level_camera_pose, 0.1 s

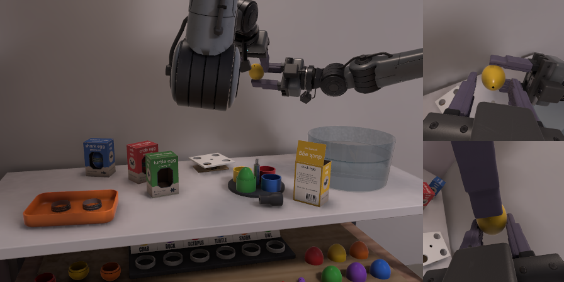R 130 94 1096, -94 -2 34, 21 -82 53, 39. L 116 65 1059, 26 59 77, 94 3 -34, 52. Base. Camera 371, 0 25 97, 100 0 0
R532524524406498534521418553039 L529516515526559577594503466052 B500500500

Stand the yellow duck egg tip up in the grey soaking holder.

R532524524406498534521418553029 L530518517526558577594503466049
